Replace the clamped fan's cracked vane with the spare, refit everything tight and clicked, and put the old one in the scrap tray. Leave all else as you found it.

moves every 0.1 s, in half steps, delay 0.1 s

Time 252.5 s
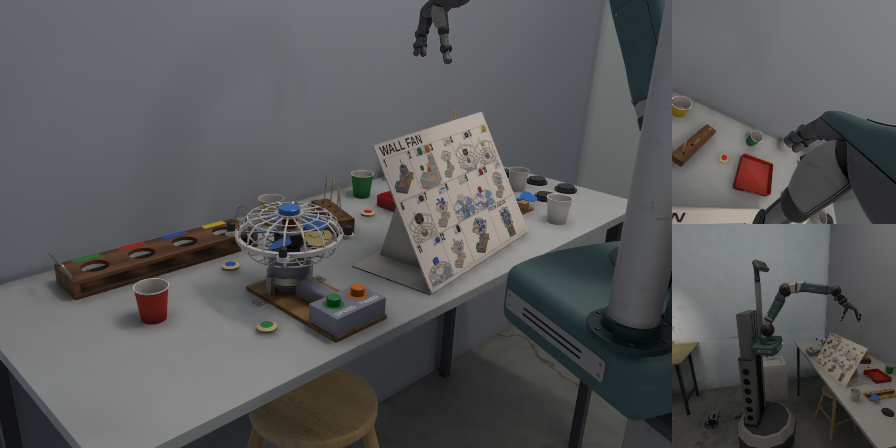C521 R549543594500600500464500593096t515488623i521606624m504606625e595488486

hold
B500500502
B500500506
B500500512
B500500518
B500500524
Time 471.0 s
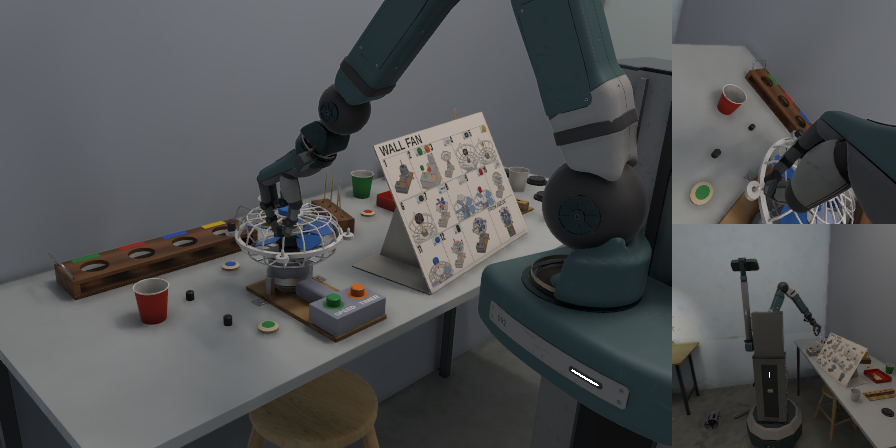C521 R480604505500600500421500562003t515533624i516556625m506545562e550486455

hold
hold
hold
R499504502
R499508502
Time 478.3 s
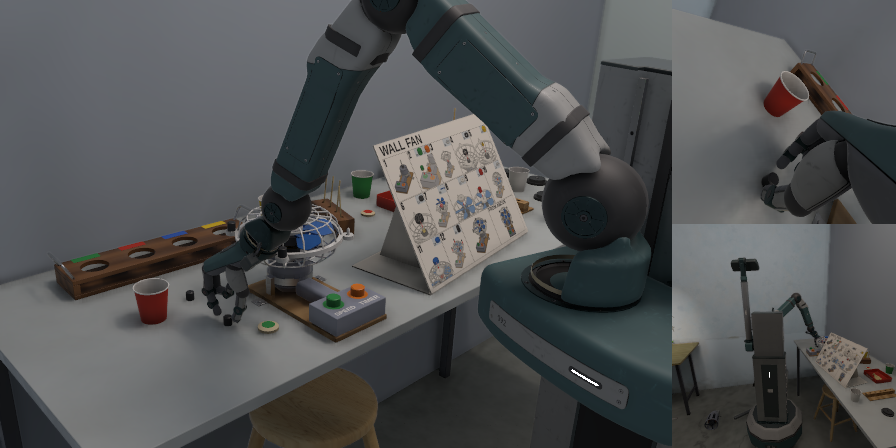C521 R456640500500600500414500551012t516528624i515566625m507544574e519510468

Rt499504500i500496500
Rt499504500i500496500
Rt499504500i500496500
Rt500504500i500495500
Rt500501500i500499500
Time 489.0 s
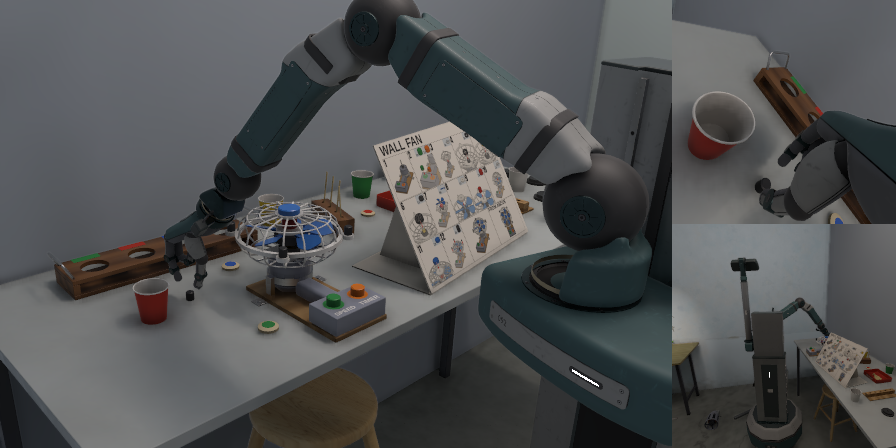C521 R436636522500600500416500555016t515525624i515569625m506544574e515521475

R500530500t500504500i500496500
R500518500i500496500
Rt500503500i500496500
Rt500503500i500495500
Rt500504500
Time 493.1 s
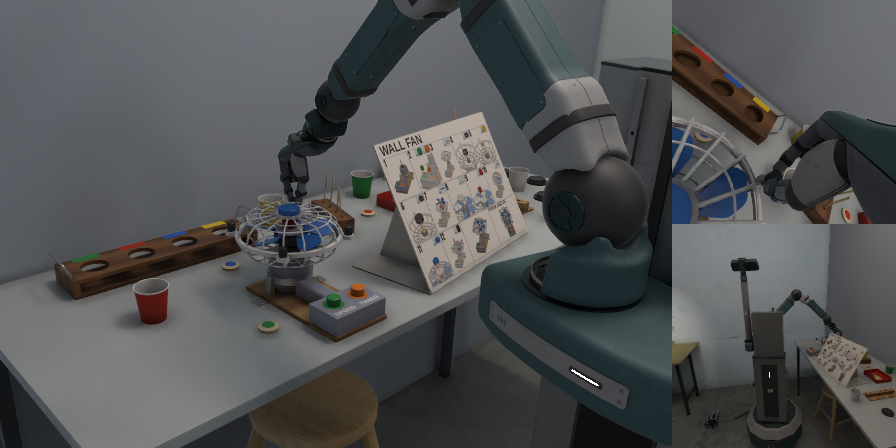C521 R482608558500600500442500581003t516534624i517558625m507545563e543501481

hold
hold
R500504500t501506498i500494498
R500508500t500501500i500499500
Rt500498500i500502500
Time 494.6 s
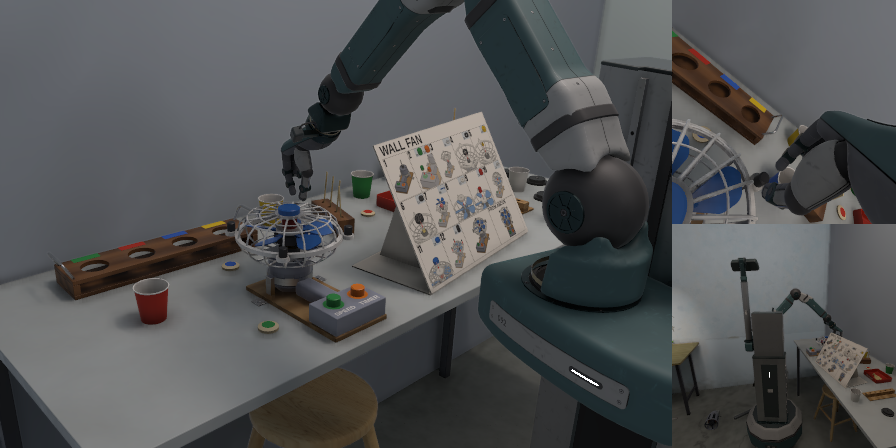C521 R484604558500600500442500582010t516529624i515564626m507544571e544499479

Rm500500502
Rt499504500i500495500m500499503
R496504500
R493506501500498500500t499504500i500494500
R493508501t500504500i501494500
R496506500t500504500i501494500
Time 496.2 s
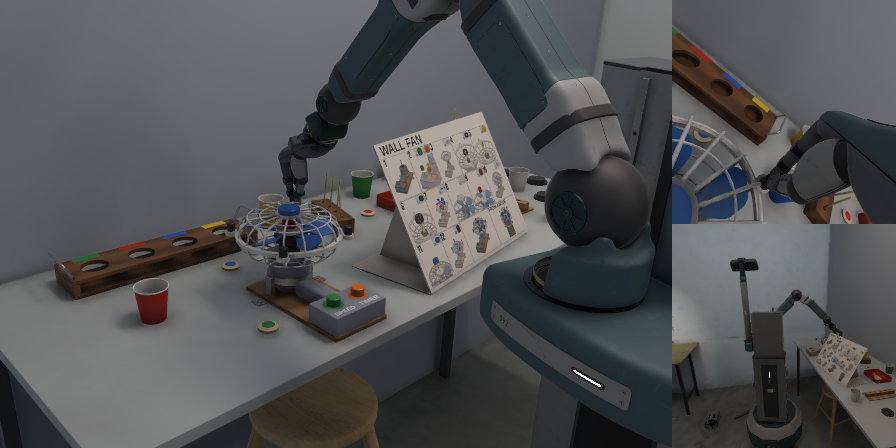C521 R482608558499600501442498581000t514540624i517550625m507543571e542501481

Rm500500497
Rm500500497
Rt506538479i508463475
R503524499t504525488i504476486m499500500
R503512499t502498498i500507500m500500504
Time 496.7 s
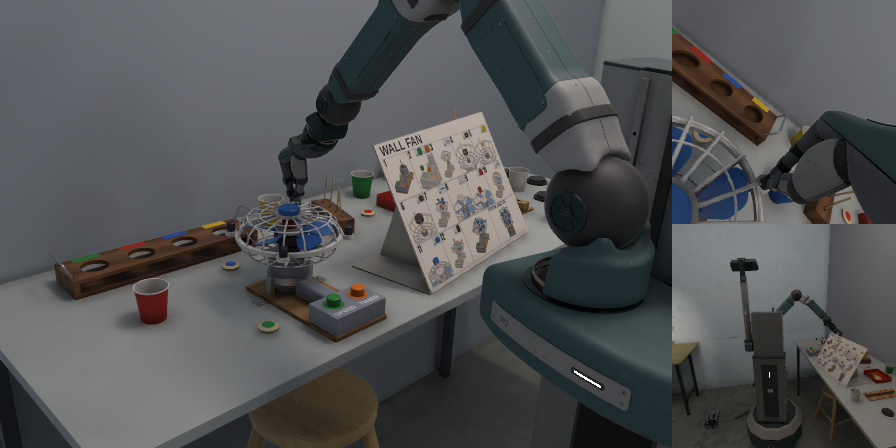C521 R482608558499600501442498581000t514540624i517549625m506543568e542501481

R503500499t501476501i498526501m500500506
R501490498t501471501i498527501
R500474500t500474501i497531499
R501458498t500489500i499513499
R505440493i500504500
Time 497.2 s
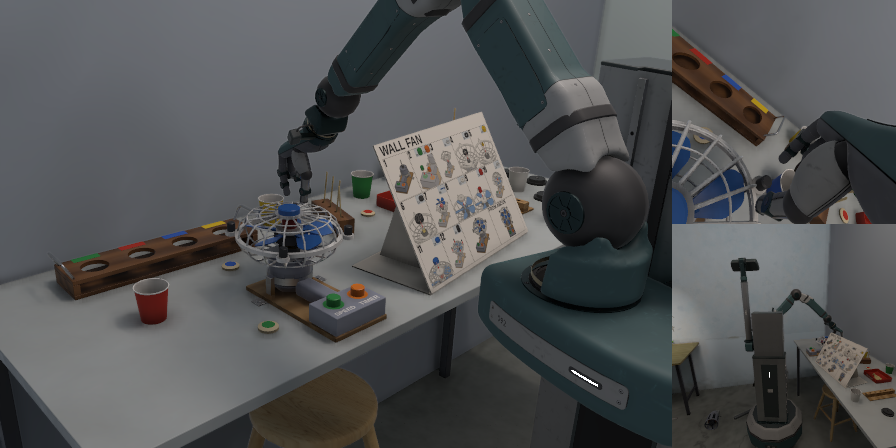C521 R482603558500600500442500581034t515513624i515581625m506543574e544499479

R513428484t500501500
R525428467
R537434450i500499500
R546442439
R547450437
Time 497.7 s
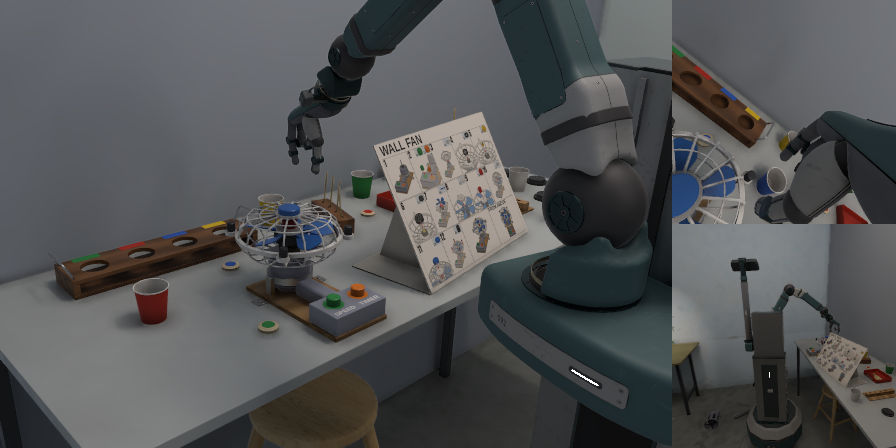C521 R490585548499600501442499581032t515514624i515580626m506543574e555487465

R544462443
R539472451
R527488464
R517502475498500499500
R509506489
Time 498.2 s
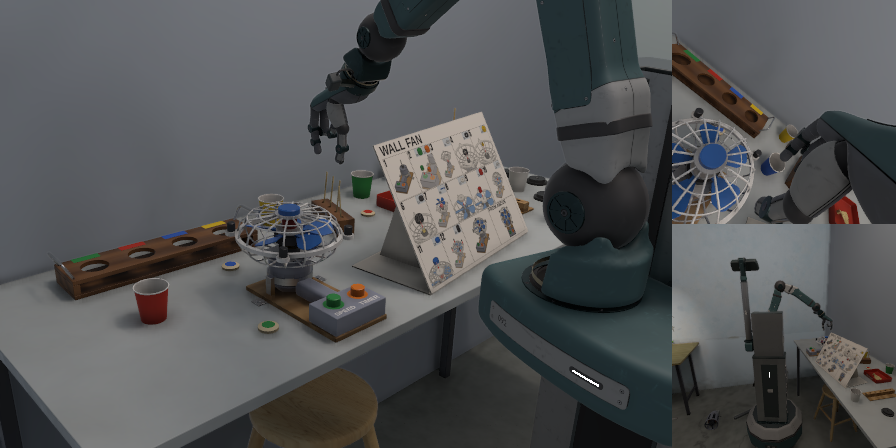C521 R499579536500600501442499581032t515514624i515579626m506543574e563482453

hold
hold
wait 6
R501500498
hold
R500500500
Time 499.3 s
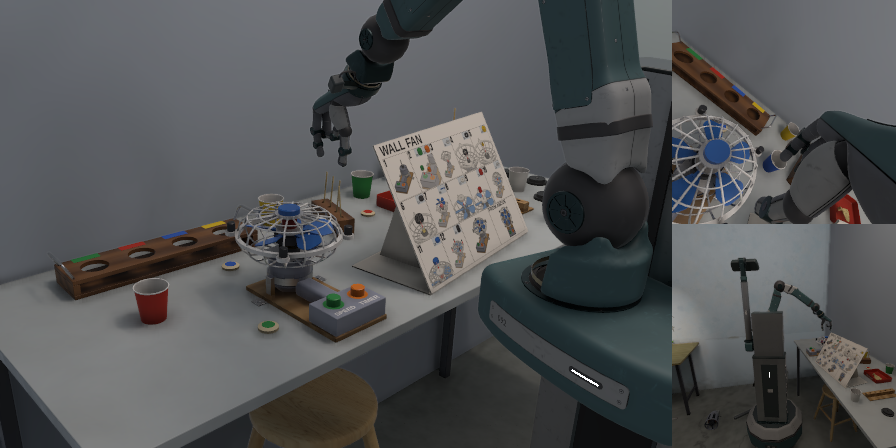C521 R499579535500600500442500581032t515514624i515579626m506543574e564482452

hold
hold
hold
hold
hold
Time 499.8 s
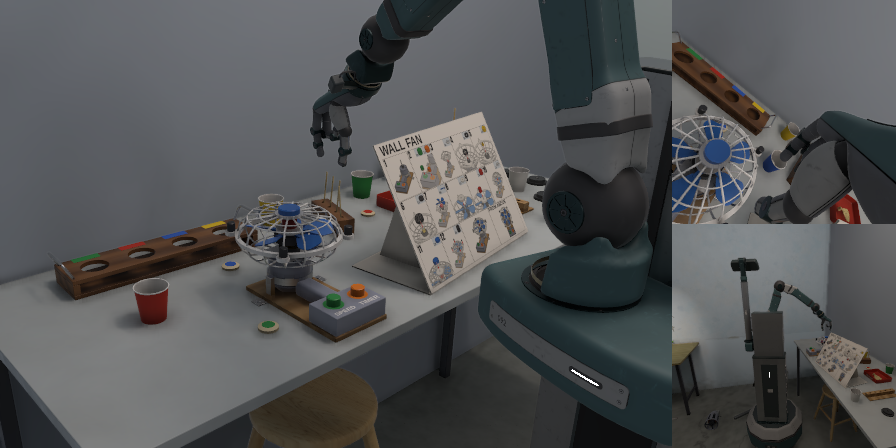C521 R499579535500600500442500581032t515514624i515579626m506543574e563482452

done
